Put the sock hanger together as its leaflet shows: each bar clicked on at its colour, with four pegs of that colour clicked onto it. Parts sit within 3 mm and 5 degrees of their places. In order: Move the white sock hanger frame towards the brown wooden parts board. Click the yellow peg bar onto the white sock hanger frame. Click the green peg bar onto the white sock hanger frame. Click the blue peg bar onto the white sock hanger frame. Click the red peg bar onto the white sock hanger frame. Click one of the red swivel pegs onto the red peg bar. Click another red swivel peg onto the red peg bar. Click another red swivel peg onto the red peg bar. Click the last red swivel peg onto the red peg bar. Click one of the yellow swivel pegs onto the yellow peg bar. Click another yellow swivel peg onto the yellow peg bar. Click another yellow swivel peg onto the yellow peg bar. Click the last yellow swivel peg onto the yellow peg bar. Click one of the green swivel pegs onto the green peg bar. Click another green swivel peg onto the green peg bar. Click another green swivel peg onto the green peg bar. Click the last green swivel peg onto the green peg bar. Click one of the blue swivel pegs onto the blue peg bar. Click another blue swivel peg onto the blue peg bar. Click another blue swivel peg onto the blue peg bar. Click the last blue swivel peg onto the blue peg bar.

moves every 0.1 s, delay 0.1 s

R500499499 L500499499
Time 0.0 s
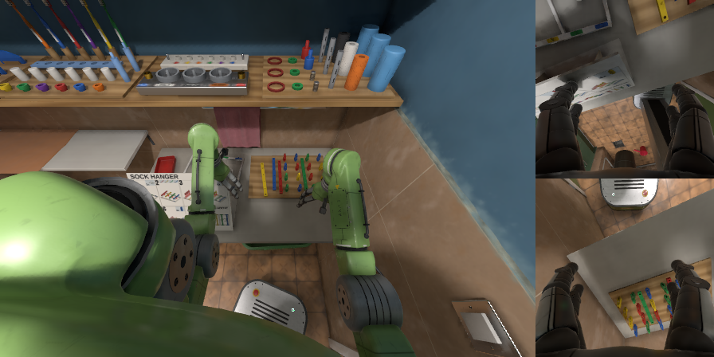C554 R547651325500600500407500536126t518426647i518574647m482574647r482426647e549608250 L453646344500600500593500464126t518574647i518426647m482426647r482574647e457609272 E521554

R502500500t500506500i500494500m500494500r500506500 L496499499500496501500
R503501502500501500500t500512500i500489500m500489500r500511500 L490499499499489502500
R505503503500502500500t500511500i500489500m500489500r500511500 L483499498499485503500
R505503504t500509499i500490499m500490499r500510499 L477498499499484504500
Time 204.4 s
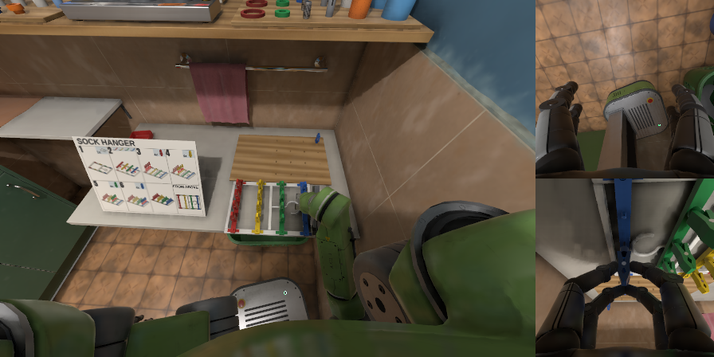C554 R535642326502585553400500504011t519486646i518513646m482505642r482495642e550635233 L389693220500600500523500597126t518574647i518426647m482426647r482574647e464633235 E488554

hold
R500503501500500499500
R499505502
R499507501500500499500
R500507500
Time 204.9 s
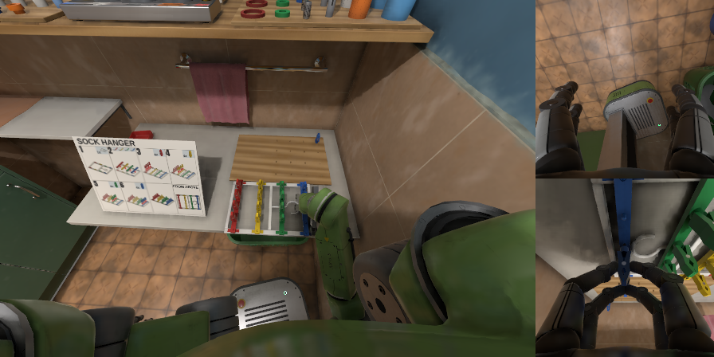C554 R535644326503585553400501504011t519486646i518513646m482505642r482495642e550635233 L389693220500600500523500597126t518574647i518426647m482426647r482574647e464633235 E488554

R500509500
R500511500
R500514500499500500500
R500516500
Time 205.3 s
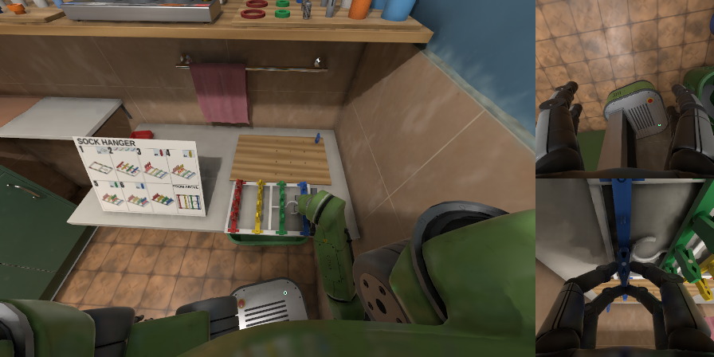C554 R535646327504585553400502504011t519486645i518513645m482505642r482495642e551635232 L389694220500600501523499597126t518574647i518426647m482426647r482574647e464633235 E488554

R500513501
R500512500
R501504500
R501497500
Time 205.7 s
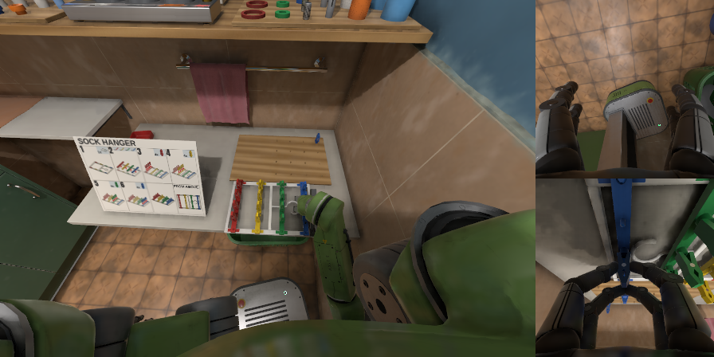C554 R535647327504585553400502504011t518486645i518513645m482505642r482495642e551636232 L389694221500600501523499597126t518574647i518426647m482426647r482574647e464633236 E488554

R500496501
R500497500
hold
hold
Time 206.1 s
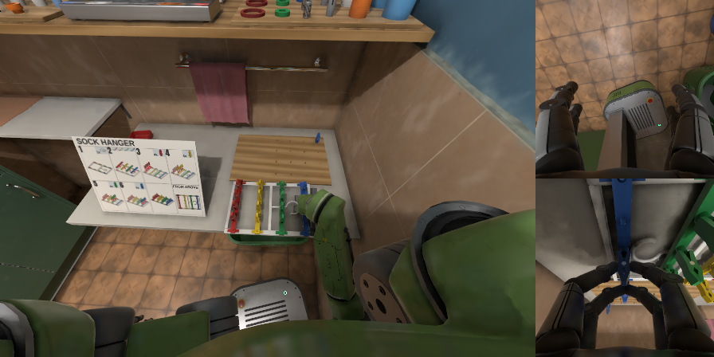C554 R535646326504585552400502504011t519486646i518513646m482505642r482495642e550635232 L389693220500600500523500597126t518574647i518426647m482426647r482574647e464633235 E488554

hold
hold
R500501500t499520491i500471485m500479488r500521488
R500502500t500507497i500489496m500492496r500508496
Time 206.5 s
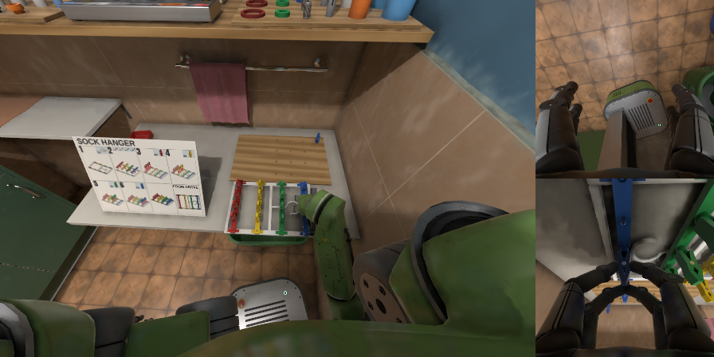C554 R535646326504585552400502504011t519486646i518513646m482505642r482495642e551635233 L389693220500600500523500597126t518574647i518426647m482426647r482574647e464633235 E488554

Rt500499500i500501500m500501500r500499500
R500497499i500501500
R501488499t500499500i500501500m500501500r500499500
R501478502t500499500i500502500m500501500r500499500
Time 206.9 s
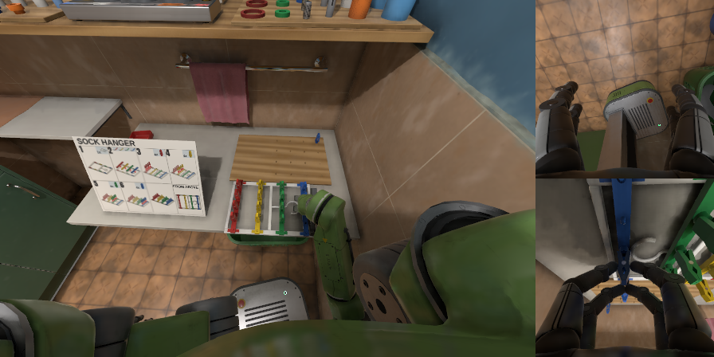C554 R535646327504585552400502504016t519484646i518515646m482507643r482493643e551635233 L389693220500600500523500597126t518574647i518426647m482426647r482574647e464633235 E488554

R504474513t500495500i500506500m500507501r500492501
R507477526t500488500i500512500m500516502r500484502
R511485538i500511500m500518502r500482502
R514492546m500514502r500487502
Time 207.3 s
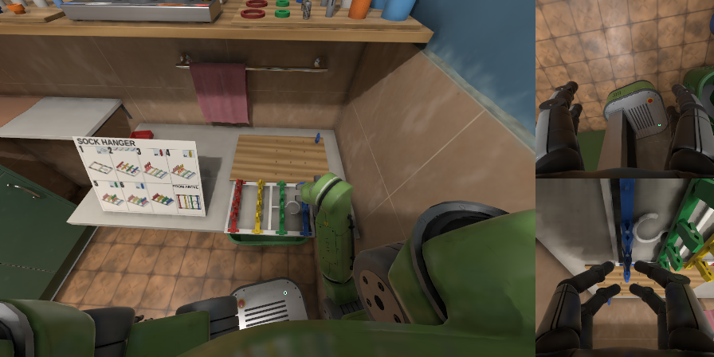C554 R537636334503585552400501504032t519475646i518523646m482518645r482482645e547634243 L389693220500600501523500597126t518574647i518426647m482426647r482574647e464633235 E488554

R515496550r500492501
R514498551i500502500m500504501r500496501
R515499551
R515500550
